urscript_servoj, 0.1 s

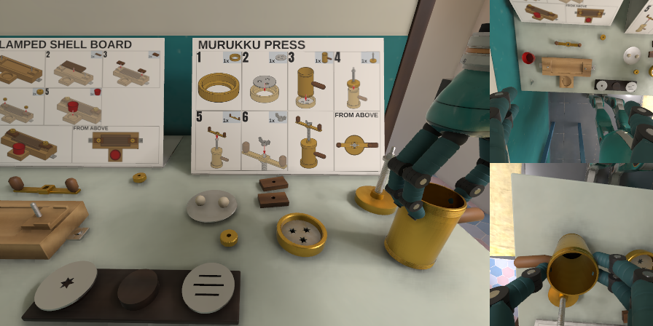R joints 83 69 -78 113 86 -76 -37, 426 -224 94, 0 1 -100, -17 99 1, 49, tips 0 -33 145, 12 33 146, -12 34 146. L joints 114 83 -69 82 -72 115 -60, 456 374 430, 0 0 -100, 0 -100 0, 126, tips 0 75 145, 12 -74 147, -12 -74 147. Torso joints 469. Base. Head 1 29. Camera 199 2 266, 88 2 -48, 2 -100 0
servoj([1.4441, 1.2013, -1.3668, 1.9726, 1.5072, -1.3346, -0.6451]) # right
rq_move(155) # right
set_thumb([0.000, -0.033, 0.145]) # right
set_index([0.012, 0.033, 0.146]) # right
set_middle([-0.012, 0.034, 0.146]) # right
servoj([1.9840, 1.4411, -1.2053, 1.4342, -1.2535, 2.0123, -1.0488]) # left
rq_move(0) # left
set_thumb([0.000, 0.075, 0.145]) # left
set_index([0.012, -0.074, 0.147]) # left
set_middle([-0.012, -0.074, 0.147]) # left
set_torso([0.469])
set_base([0.000, 0.000, 0.0000])
set_head([0.0219, 0.5020])

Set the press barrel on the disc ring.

servoj([1.4531, 1.2060, -1.3613, 1.9770, 1.5170, -1.3452, -0.6443]) # right
rq_move(184) # right
set_thumb([0.000, 0.001, 0.132]) # right
set_index([0.012, 0.006, 0.138]) # right
set_middle([-0.012, 0.006, 0.138]) # right
servoj([1.9828, 1.4417, -1.2056, 1.4349, -1.2533, 2.0115, -1.0491]) # left
set_base([0.000, 0.000, -0.0001])
